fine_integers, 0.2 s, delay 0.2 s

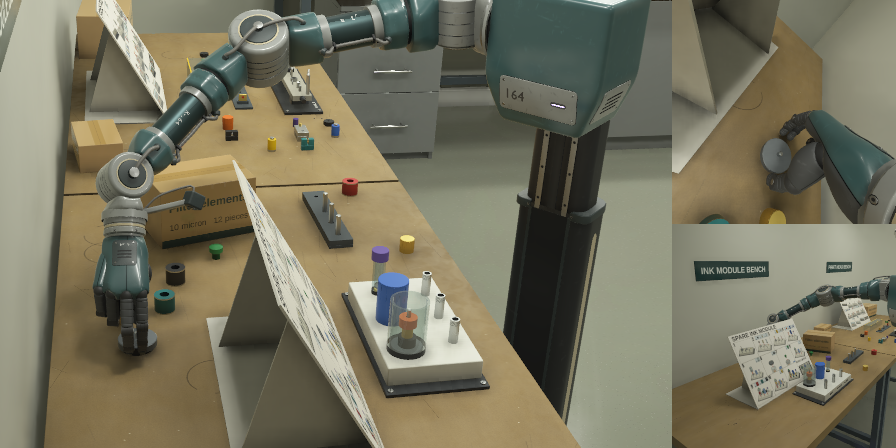R 681 -293 29, 0 0 -100, 70 71 0, 64, tips 15 8 124, 24 86 125, 6 87 125, -10 41 66, -21 39 60. Base. Camera 1503 671 803, -72 -54 -43, -61 79 5
68076,-29334,2914,11884,29069,65,6365,1479,773,12410,2394,8622,12540,617,8653,12513,-958,4065,6627,-2143,3926,5975,0,0,0

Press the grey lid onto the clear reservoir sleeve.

68063,-29396,1777,11888,29042,64,3792,1489,1598,12412,2392,7788,12541,613,7822,12517,-960,4082,6574,-2169,3939,5924,-7,6,-4
